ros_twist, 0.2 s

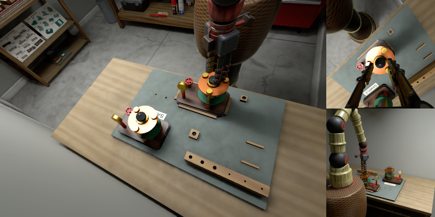R 413 206 216, 0 0 -100, 32 95 0, 45. Base. Camera 753 421 668, -22 -47 -85, -72 67 -19

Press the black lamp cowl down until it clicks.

twist: {linear: {x: 0.001, y: 0.003, z: 0.024}, angular: {x: 0.00, y: 0.00, z: 0.00}}
gripper: {position: 0.045}
cmd_vel: {linear: {x: 0.000, y: 0.000}, angular: {z: 0.00}}
